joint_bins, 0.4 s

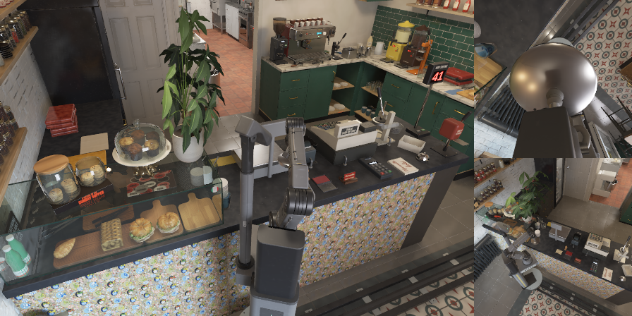R joints -15 -37 -6 109 -5 99 9, 247 -1 440, 15 0 -99, -1 -100 0, 0. Torso joints 582. Base. Camera -953 1 1256, 81 17 -57, 21 -98 0

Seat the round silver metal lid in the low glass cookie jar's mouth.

129 125 131 109 131 152 128 0 128 128 128 128
